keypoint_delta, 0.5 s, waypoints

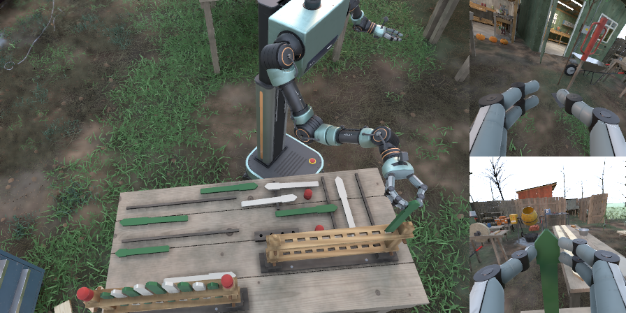R 449 871 405, 5 0 -100, -100 1 -5, 28, tips 0 -23 145, 12 22 146, -12 22 146. L 860 1186 1585, 89 19 -41, -36 -24 -90, 24, tips 0 21 146, 12 -20 147, -12 -20 146. Base. Camera 1323, -6 82 56, 100 8 0

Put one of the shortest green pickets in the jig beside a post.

R500595501486500499515500501t500523491i500480492m500483494 L500500500499499496502501504t500500500i500500500m500500500 B500500500
